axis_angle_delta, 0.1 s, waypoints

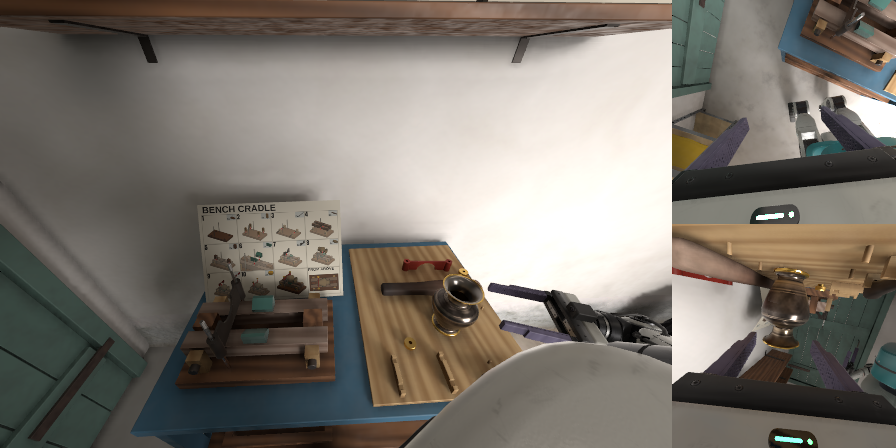R 202 -551 135, 76 65 0, -65 76 0, 96. L 300 230 348, 0 0 -100, 0 -100 0, 128. Base. Head -33 35. Camera 144 -48 599, 69 -45 -58, -54 -84 0

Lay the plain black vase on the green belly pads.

right position: 2.6 1.7 0.0; rotation: -0.46 -0.65 0.60 0.7
left position: -0.1 0.0 0.0
base: 0.0 0.0 0.0
head: 0.5 0.2
